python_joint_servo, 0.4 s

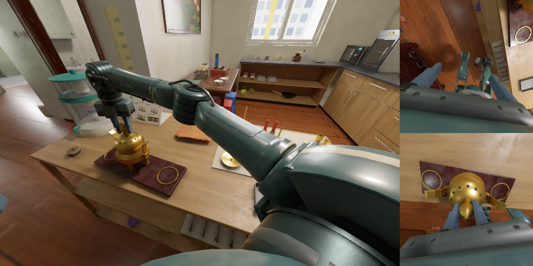R joints 95 2 -80 36 -95 100 71, 617 -76 222, 1 0 -100, -61 -80 0, 29. L joints 107 43 -64 119 -59 115 -94, 313 160 356, 0 0 -100, 0 -100 0, 110. Torso joints 335. Base. Head -37 36. Camera 98 -53 519, 65 -49 -59, -60 -80 0
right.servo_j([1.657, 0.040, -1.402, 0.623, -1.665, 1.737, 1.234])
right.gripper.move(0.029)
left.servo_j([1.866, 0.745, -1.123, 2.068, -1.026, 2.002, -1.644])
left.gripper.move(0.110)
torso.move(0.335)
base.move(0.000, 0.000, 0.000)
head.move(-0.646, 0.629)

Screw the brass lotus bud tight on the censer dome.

right.servo_j([1.655, 0.038, -1.404, 0.616, -1.664, 1.739, 1.239])
right.gripper.move(0.042)
head.move(-0.644, 0.629)
